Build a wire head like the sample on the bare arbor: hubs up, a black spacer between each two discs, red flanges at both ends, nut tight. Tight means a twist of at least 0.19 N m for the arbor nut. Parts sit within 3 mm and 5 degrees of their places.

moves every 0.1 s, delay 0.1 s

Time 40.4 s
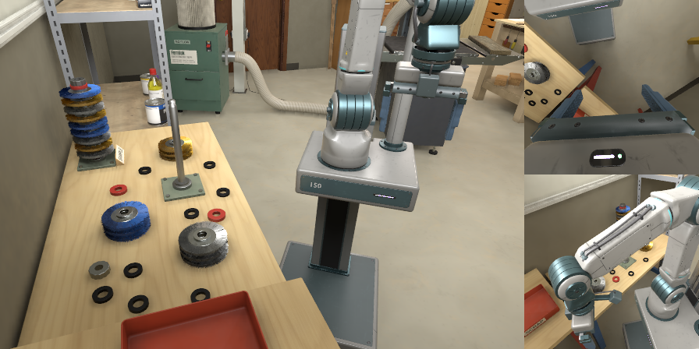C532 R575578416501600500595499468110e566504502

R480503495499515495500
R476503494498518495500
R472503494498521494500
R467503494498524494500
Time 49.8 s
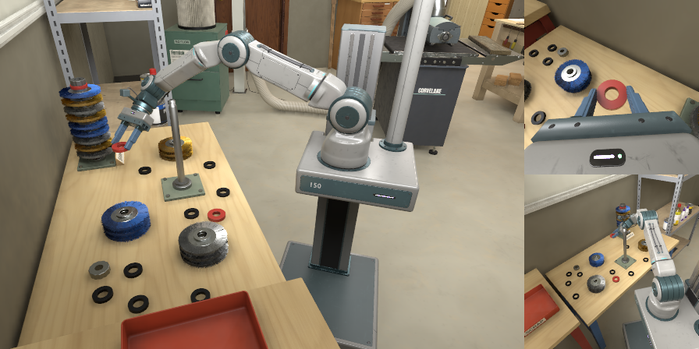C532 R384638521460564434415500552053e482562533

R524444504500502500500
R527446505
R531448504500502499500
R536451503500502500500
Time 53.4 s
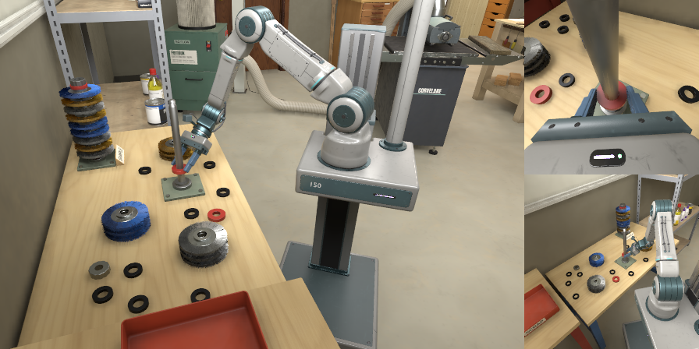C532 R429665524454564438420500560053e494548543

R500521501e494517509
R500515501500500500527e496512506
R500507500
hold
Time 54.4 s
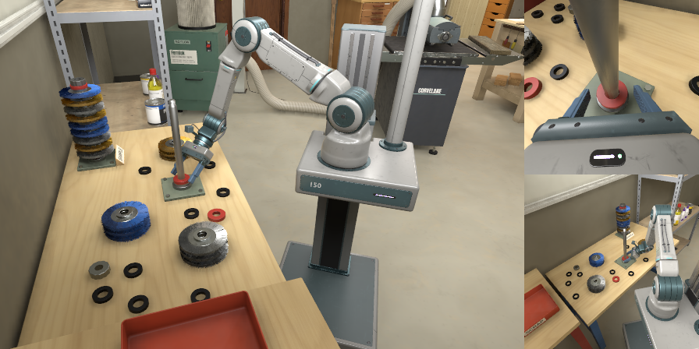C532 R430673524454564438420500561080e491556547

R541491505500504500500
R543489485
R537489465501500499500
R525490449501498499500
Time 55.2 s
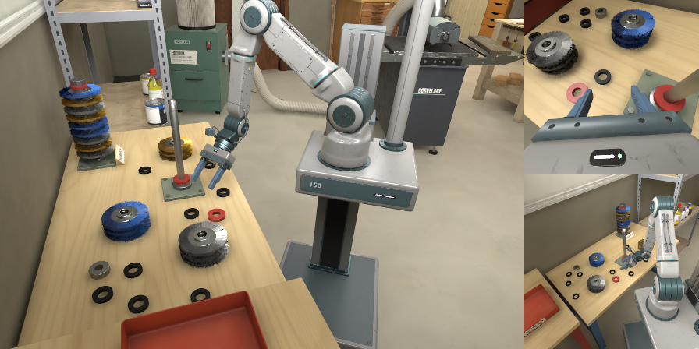C532 R452666501454565440421500561070e498543540

R507492440500497500500e493492469
R507493440500496500500e493493466
R507493440500496500500e493494464
R508493439499497500500e493496462
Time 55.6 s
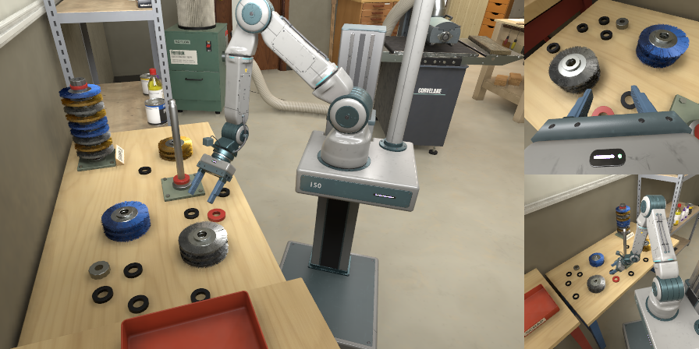C532 R454663477457565438418500557070e495539528

R509493440499497500500e494496461
R509495442499497501500e495498461
R508495446499498501500e497499464
R506496458499498501500
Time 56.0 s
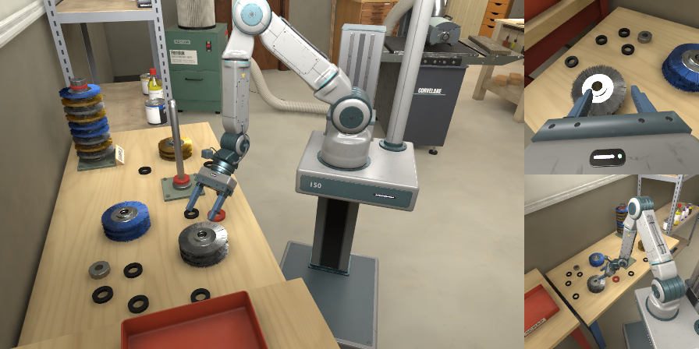C532 R458661453459565435416500554070e493538512

R504497473
R502499488
hold
hold
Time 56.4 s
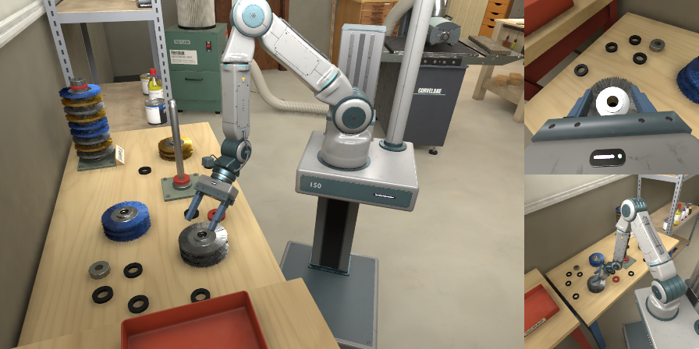C532 R459660443460564434415500552070e492538504

hold
hold
R501509500
R501518500
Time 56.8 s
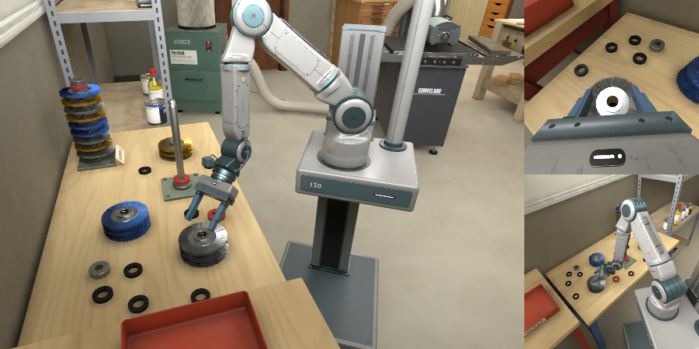C532 R459660444460564434415500552070e492538504

R501522500
R500518500
R501511500
R500506500
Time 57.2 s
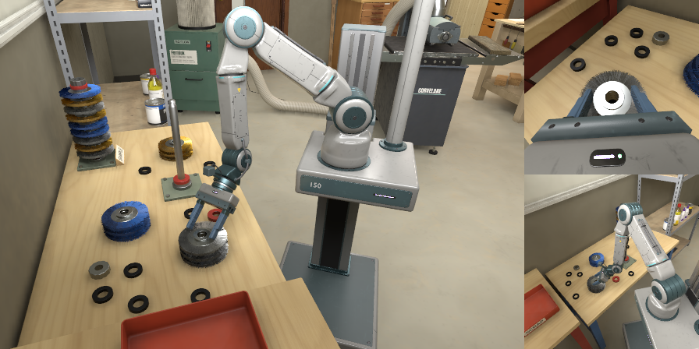C532 R460667443460564434415500552070e487544502

hold
hold
hold
R500500500500500500460
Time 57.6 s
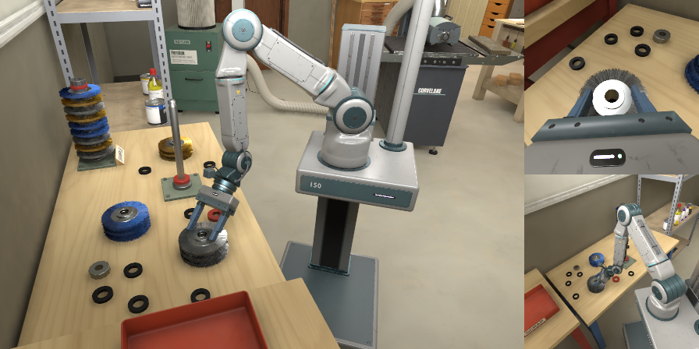C532 R460669443460564434415500552070e486546502

hold
hold
hold
R500497502500500500490
R498492507500500500490
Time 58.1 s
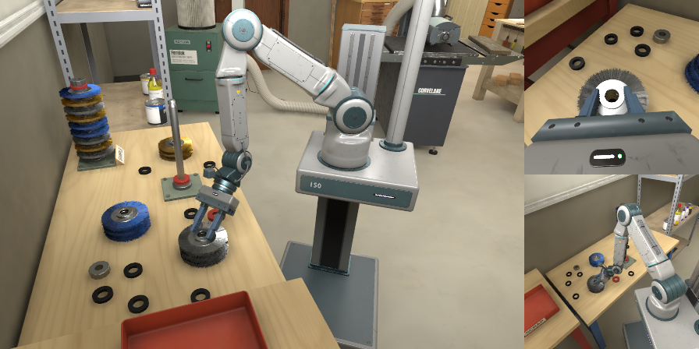C532 R460669443460564434415500552044e486546501

R495481516499499500490
R493469525e520475532
R491459532499499501500
R489455535499499501500
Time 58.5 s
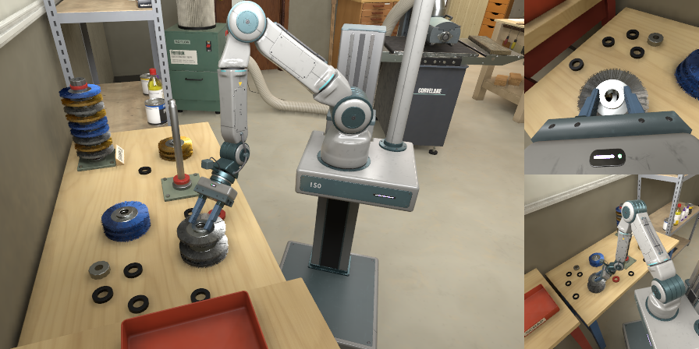C532 R458662449461564434414501552044e490540508

R488454535
R487453535
R487452534500501501500
R487452533500502501500
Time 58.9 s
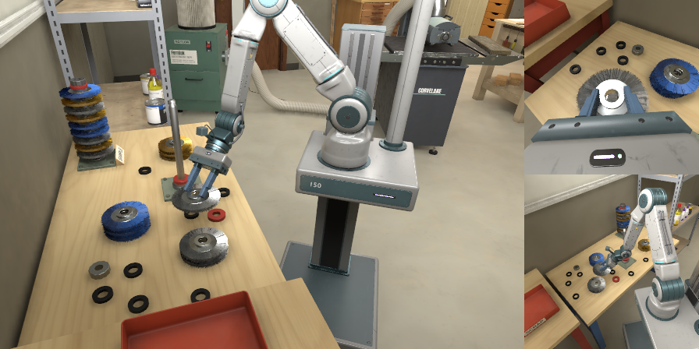C532 R453644463461563433414501551044e506527520

R487452532500502500500
R487452531500502500500
R487451530500502500500
R488450529499502500500
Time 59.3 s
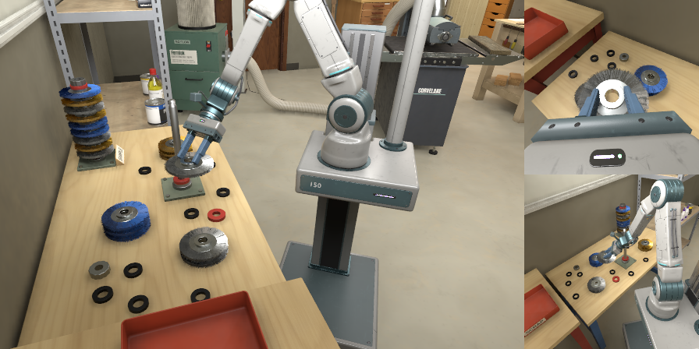C532 R448625476459564434415500553044e522516521

R488450530499503500500
R487451530
R486453533500502500500
R485457537500502500500
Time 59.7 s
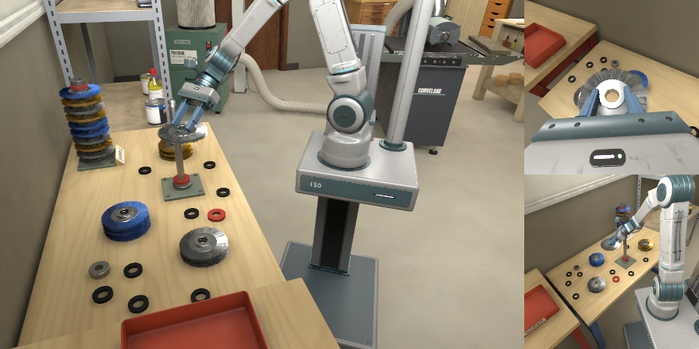C532 R443606488457563436417501556044e534510517

R483465543500503500500e505501509
R481474548500503500500
R480486551500503500500
R480498550
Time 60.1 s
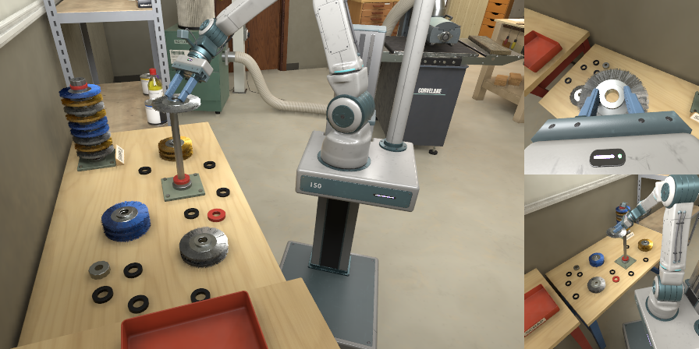C532 R438593502456564437418501558044e536510520

R484506542500502500500
R489508530
R494505516
hold
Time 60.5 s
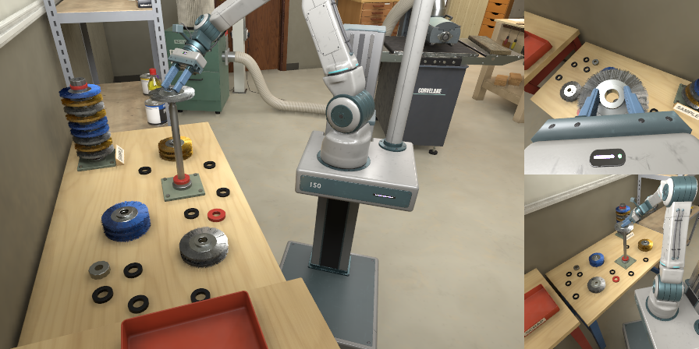C532 R430592522454564438420501560044e529515527

hold
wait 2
R500499500
R500501500
R500505499
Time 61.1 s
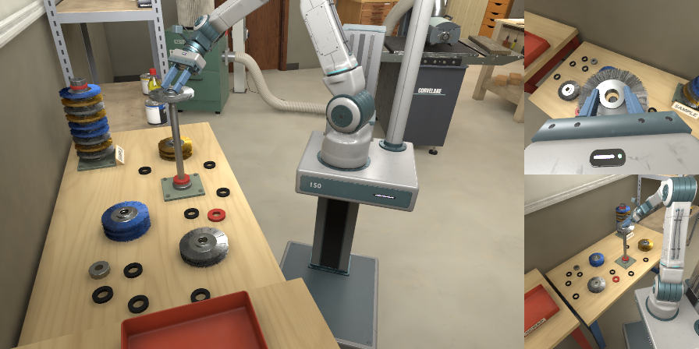C532 R429593523454564439420501560044e528515528

R500510498
R500513499500500501500
R500515500
R501518501
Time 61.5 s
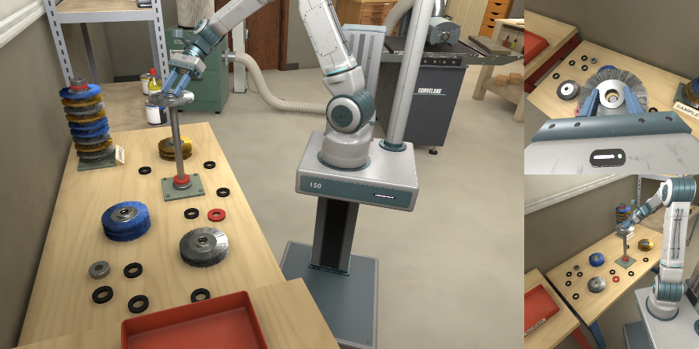C532 R429597523454564439420501560044e527516529

R501522500
R500527500
R500533499e488510513
R500538500e486513515
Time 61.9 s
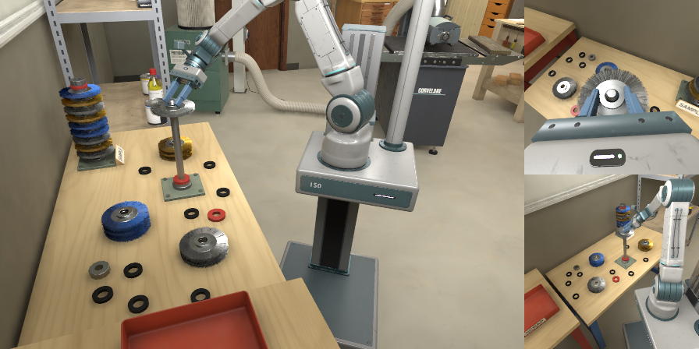C532 R429604523453564439420500561044e523519531

R501541500e484515516
R500542500e483517516
R501542500e483518516
R501542500e483520516
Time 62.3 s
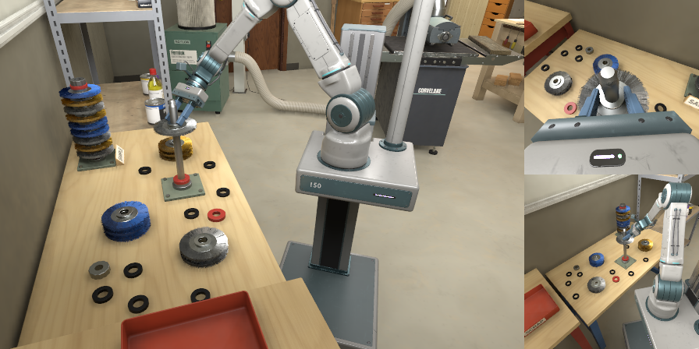C532 R429622523453564439420500561044e517525538

R500542500e483522517
R500542500e483524517
R500542500e483525517
R501542500e483527517
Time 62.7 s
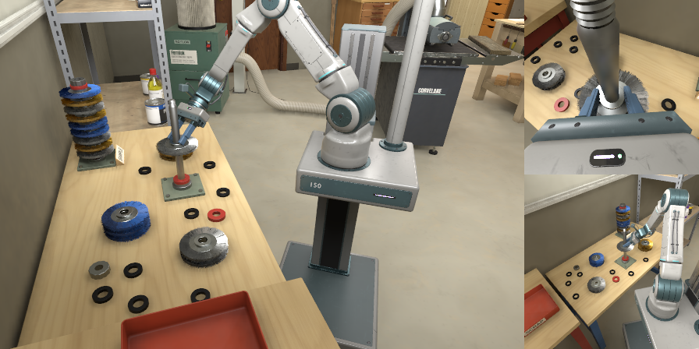C532 R429639523453564439420500561044e510534545

R500541500e484528517
R500540500500501500500e485529516
R500536500e487526514
R501530500e489523511
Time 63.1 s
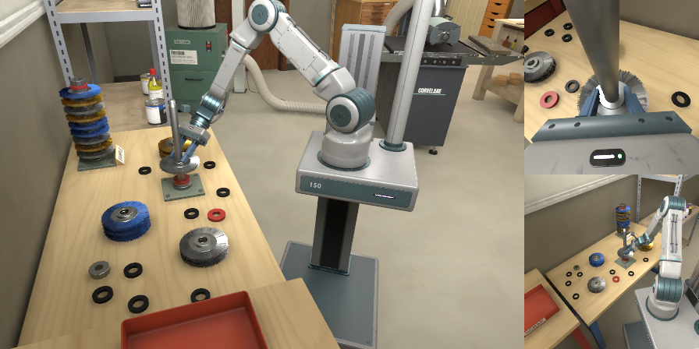C532 R429656523453564439421500561044e503545551

R501523500e492519508
R501516500e495514506
R500510500500500500526e497508504
Re499504502
